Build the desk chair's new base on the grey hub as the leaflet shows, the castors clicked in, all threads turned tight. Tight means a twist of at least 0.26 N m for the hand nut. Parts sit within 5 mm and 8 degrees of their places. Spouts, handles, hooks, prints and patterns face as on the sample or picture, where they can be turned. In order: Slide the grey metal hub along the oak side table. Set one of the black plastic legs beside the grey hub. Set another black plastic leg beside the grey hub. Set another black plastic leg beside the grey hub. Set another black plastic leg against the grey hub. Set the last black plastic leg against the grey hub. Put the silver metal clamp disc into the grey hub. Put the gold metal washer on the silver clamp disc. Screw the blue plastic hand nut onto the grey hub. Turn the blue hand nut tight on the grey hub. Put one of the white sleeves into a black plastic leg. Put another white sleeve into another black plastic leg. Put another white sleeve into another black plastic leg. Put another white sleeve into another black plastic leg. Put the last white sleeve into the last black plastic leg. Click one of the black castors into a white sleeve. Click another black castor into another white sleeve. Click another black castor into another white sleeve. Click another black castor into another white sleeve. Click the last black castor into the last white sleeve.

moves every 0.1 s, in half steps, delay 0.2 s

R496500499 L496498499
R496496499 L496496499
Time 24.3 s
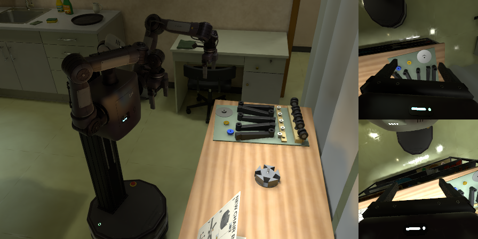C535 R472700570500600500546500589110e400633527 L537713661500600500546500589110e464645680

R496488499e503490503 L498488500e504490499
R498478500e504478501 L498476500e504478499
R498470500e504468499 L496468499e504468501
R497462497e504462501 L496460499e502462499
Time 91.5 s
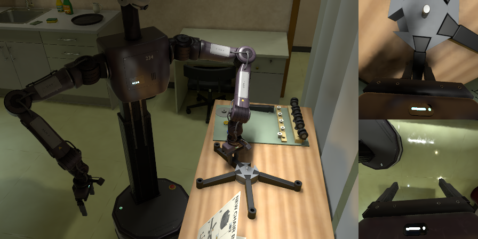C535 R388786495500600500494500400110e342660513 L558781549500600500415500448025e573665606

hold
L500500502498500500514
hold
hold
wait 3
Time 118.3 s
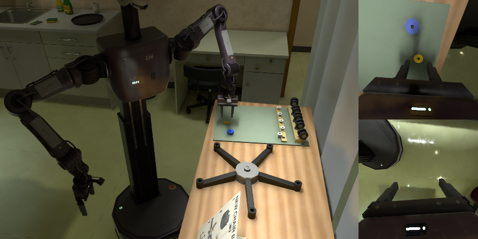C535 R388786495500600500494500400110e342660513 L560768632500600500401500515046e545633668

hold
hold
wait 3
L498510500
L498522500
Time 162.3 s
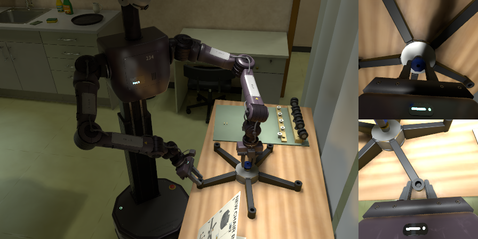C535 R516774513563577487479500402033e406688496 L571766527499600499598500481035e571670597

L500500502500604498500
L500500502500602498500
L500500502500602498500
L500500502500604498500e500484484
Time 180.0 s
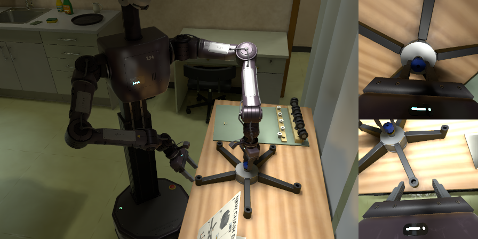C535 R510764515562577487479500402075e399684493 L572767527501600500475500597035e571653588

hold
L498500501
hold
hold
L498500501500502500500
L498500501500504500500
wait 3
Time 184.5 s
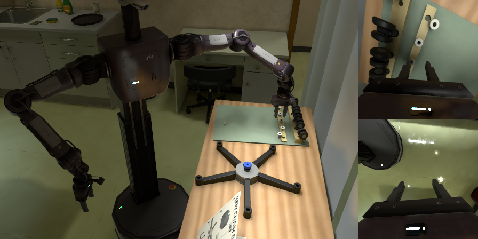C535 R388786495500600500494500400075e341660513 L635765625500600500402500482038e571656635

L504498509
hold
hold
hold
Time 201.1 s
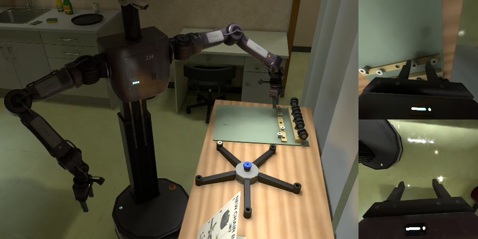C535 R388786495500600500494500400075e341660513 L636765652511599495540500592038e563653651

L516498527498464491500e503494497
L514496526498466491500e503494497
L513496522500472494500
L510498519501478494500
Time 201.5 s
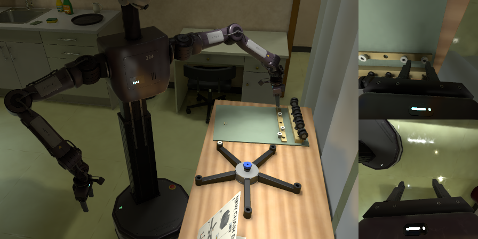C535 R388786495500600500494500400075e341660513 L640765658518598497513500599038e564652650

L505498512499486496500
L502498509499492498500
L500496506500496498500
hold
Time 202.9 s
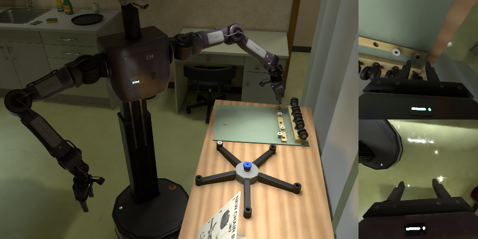C535 R388786495500600500494500400075e342660513 L642765661522597501498500600038e564652650

L500508500
L502518500
L504530499
L506534501500498500500
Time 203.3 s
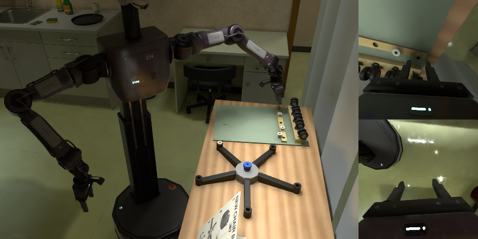C535 R388786495500600500494500400075e342660513 L643767661522597500498500600038e565653648

L504530499e512530468
L502520500e504526483
L500510502e500516492
hold
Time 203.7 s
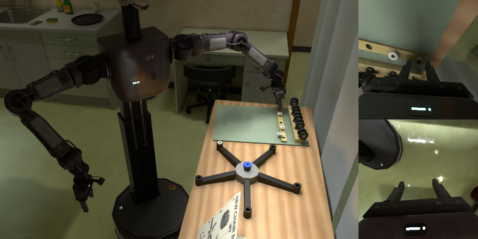C535 R388786495499600500494500400075e341660514 L644774661522598501497500600038e568659641

hold
L498496500500500500462
hold
L498498501
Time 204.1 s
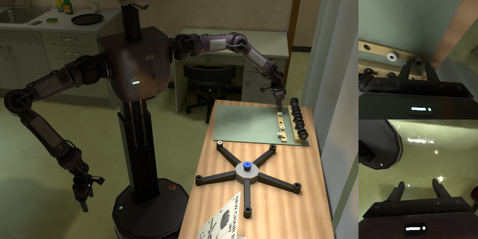C535 R388786495500600500494500400075e341660513 L644774661522598501497500600038e568659641

hold
hold
hold
hold
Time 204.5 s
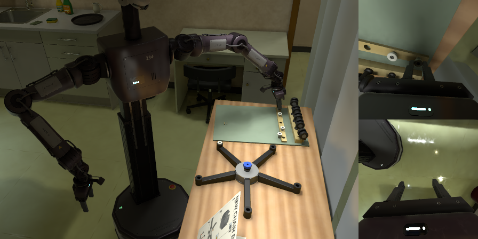C535 R388786495500600500494500400075e341660513 L644774661522598501497500600022e568659641

hold
L498482501
L496468499500502500500
L479462478500508500500
L458462454500514500500e472446555
L442468434500518500500e467446551
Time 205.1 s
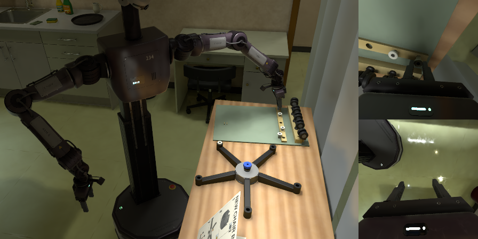C535 R388786495500600500494500400075e341660513 L644770661522597501498500600022e566654646

L433478423500522500500
L428486416500524500500
L428490416498524500500
L428492418498522501500
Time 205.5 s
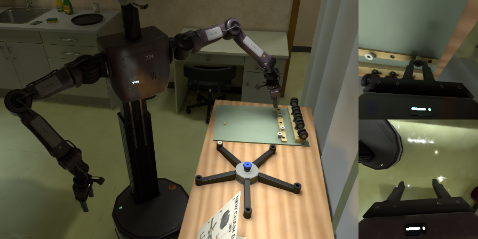C535 R388786495500600500494500400075e342660513 L631764646523597498513499599022e559643657

L425492420500522502500
L426492418500524500500
L428490418500522500500
L428490418500522502500
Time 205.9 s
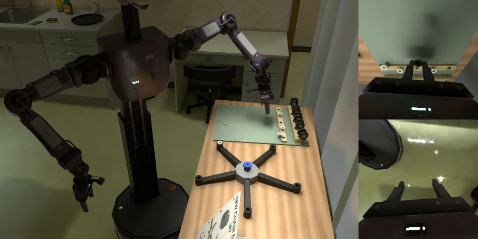C535 R388786495500600500494500400075e342660513 L615763628522597493530500595022e555639660

L428490418500524502500
L427490420500522500500
L428492418498522500500
L428492418500522500500
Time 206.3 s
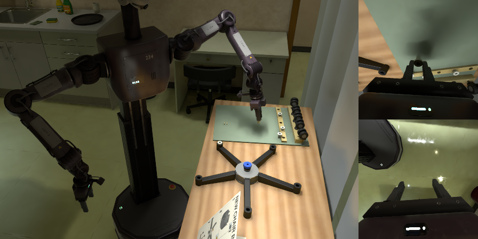C535 R388786495500600500494500400075e342660513 L599760610520598490547500588022e556638660

L428492418500524500500e516522485
L427494420500524500500
L427496420500522502500
L428498418500522502500
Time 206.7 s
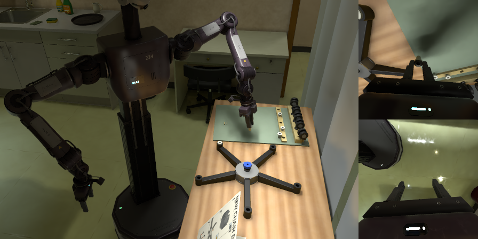C535 R388786495500600500494500400075e341660513 L583759592518597487562500579022e559642656

L428498418500522500500
L427498420500522500500
L427498420500524500500
L428500418498524500500
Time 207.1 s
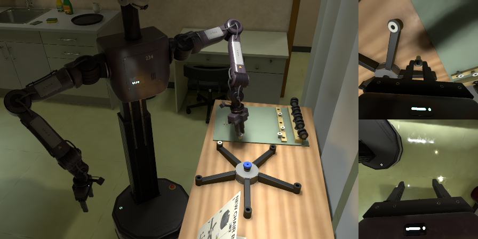C535 R388786495500600500494500400075e341660513 L567758574515598484574500567022e566650646

L427500420498522500500
L427498420500522500500
L427498420500522500500e516546401
L427500420500522500500e510542395
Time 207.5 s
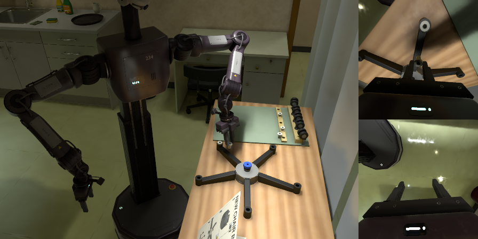C535 R388786495500600500494500400075e341660513 L551759556512597481585500553022e572661629

L429500421500524500500e501538395
L429502421500524502500e493536397
L429504422500522500500e485528393
L430508425500522500500e477524395
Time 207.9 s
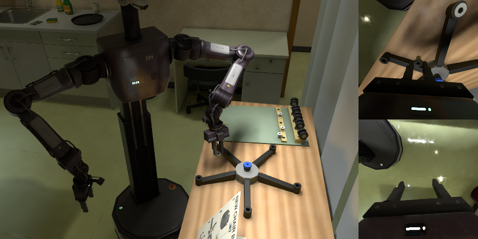C535 R388786495500600500494500400075e341660513 L535759538509597479593500537022e572670606

L435514428500520500500e472522406
L445516441500518500500
L458514454498514500500
L472510472498510501500
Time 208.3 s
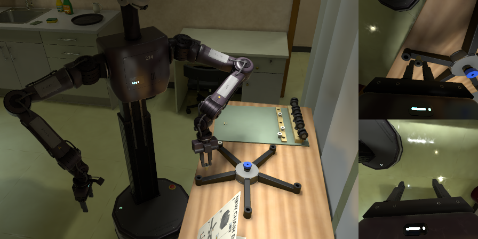C535 R388786495500600500494500400075e341660513 L520761521505598479598500522022e566675586

L485506486500506502500
L495502495
L498500500
hold
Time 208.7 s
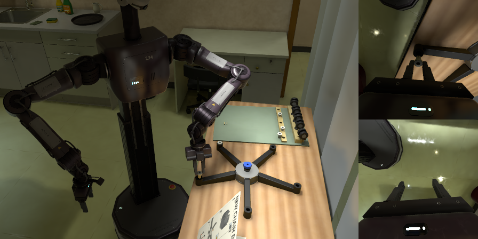C535 R388786495500600500494500400075e341660513 L514764515503598478599500515022e563677581

hold
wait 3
L505498503
hold
L503500503
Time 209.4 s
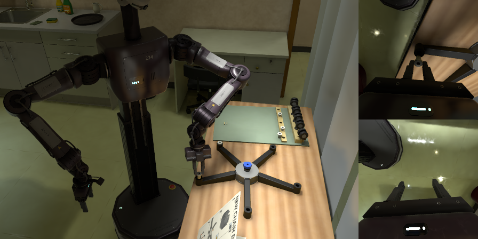C535 R388786495500600500494500400075e341660513 L514764515503598478599500515022e563677581

L501500504
hold
hold
hold
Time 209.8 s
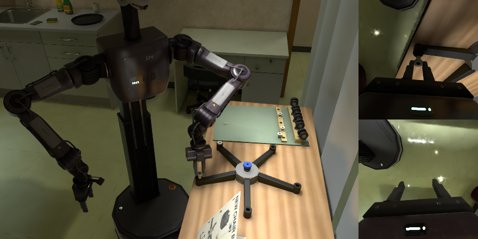C535 R388786495500600500494500400075e341660513 L515764515503598478599500516022e563677582

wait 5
L498500508
L497500514
L497502514
L498506510
L500512506
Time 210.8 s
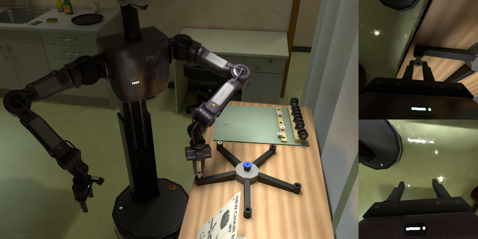C535 R388786495500600500494500400075e341660513 L514764517503598478599500515022e564677583

L501516504
L501520502
L501522502
L501526502
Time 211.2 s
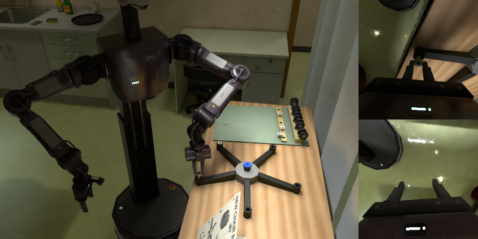C535 R388786495500600500494500400075e341660513 L514767517503598478599500515022e563678583

L501528502
L501526502
L501524502
L501522502
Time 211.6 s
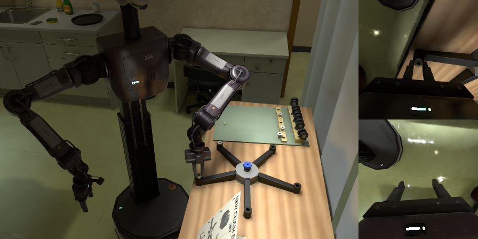C535 R388786495500600500494500400075e341660513 L514770517503597478599500516022e563680583

L501520502
L501526502e496504493
L501530502
hold
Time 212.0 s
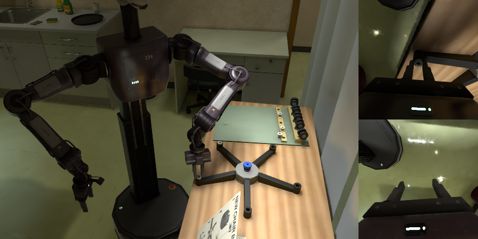C535 R388786495500600500494500400075e341660513 L514771517503597477599500515022e563680583

hold
L501534502
L501536502
L501538502
hold
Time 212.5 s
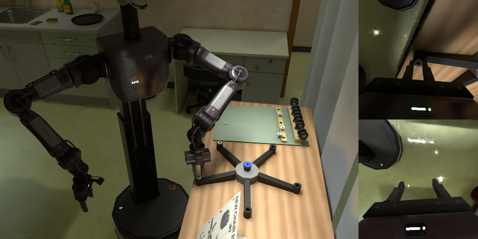C535 R388786495500600500494500400075e342660513 L514771517503597477599500515022e563679583

hold
L501520502
L501504502504500501515
L501500502
L500500502500500500500
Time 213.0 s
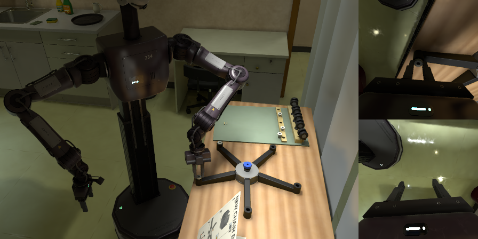C535 R388786495500600500494500400075e341660513 L514771517503597477599500516022e563680583

hold
L500500506
hold
hold
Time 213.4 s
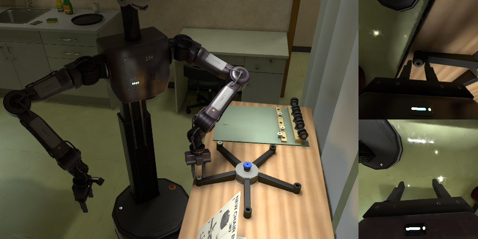C535 R388786495500600500494500400075e341660514 L514771517503598478599500516037e563680583

hold
hold
L503484505500498500500
L509472513500496500500
L533472535500488500500
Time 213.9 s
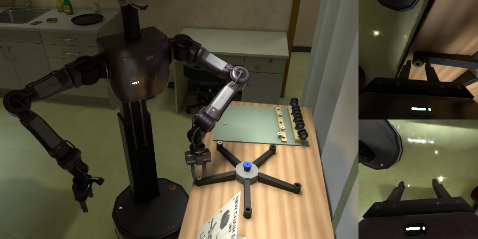C535 R388786495500600500494500400075e341660513 L514771517503598478599500516037e563679583

L557476560500482500500
L572484576500480500500
L577494581500478500500e529466590
L577498581500476500500
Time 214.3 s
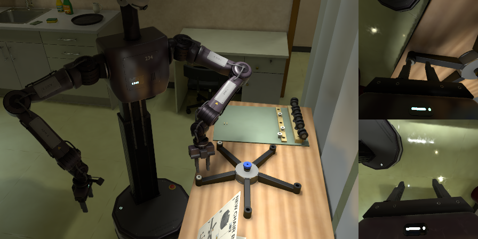C535 R388786495500600500494500400075e341660513 L523765526506598479597500526037e569675597

L577498579500476500500
L577500579500478500500
L577500581500478500500
L577500581500476500500
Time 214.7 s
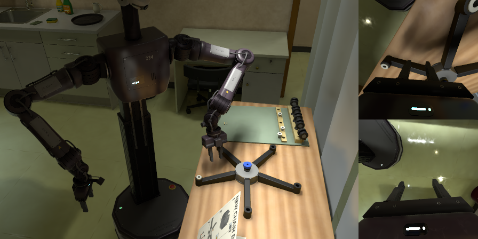C535 R388786495500600500494500400075e341660513 L540765543509598480591500542037e573667618

L577500581500476500500
L577500581500478500500
L577500581500478500500
L577500581500478500500
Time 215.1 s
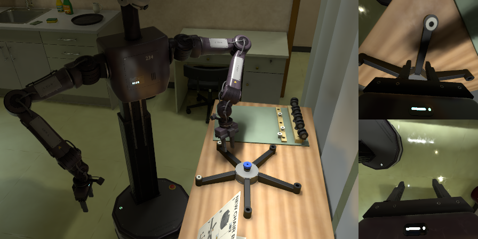C535 R388786495500600500494500400075e341660513 L558765561512598482582500558037e570657637

L577498581499476498500
L575498580500476498500
L575500580500478500500e476472539
L575500580500478500500e477478533
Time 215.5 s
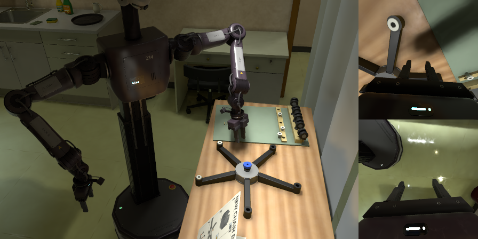C535 R388786495500600500494500400075e341660513 L575765578516597484570500571037e564648649

L577498581500476500500e482480524
L577500581500476500500e485484519
L575500580500478500500e488488514
L575498579500478500500e491492510
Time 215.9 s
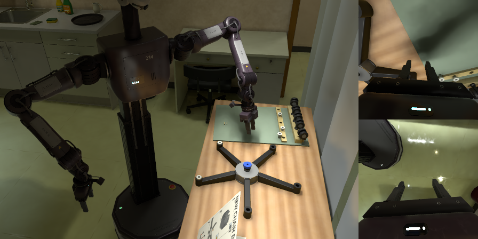C535 R388786495500600500494500400075e341660513 L592765595518598487557500582037e560643655

L575498580500476498500e494500509
L575498580500476498500e500500500
L575498580500478500500e503502497
L573500580500478500500
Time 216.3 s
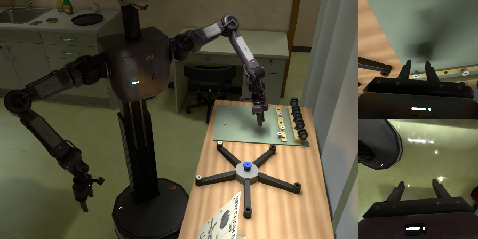C535 R388786495500600500494500400075e341660513 L609765613520597491541500591037e559642657

L575500580500478498500
L573498580500478498500
L568498573500478500500
L556498563500482500500
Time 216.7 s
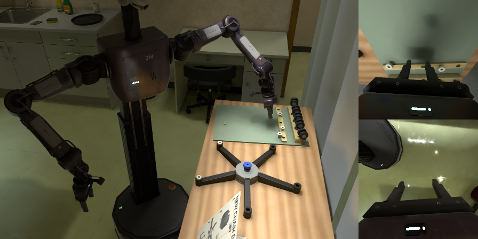C535 R388786495500600500494500400075e341660513 L626765630522597494525500597037e561645654

L543498550500486498500
L529496534500490498500
L516496520500494498500
L506496510
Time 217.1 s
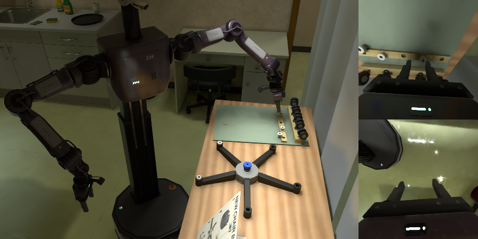C535 R388786495500600500494500400075e341660513 L638765643522597497512500599037e564649650

hold
L498498500500500500500
hold
hold
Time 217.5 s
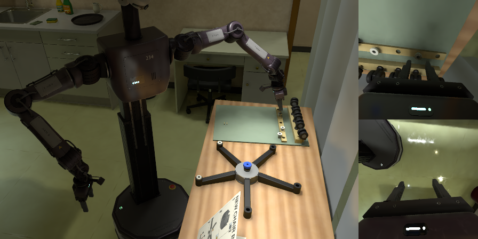C535 R388786495500600500494500400075e341660513 L640765644523597498511500599037e564649649

hold
hold
hold
L494498499
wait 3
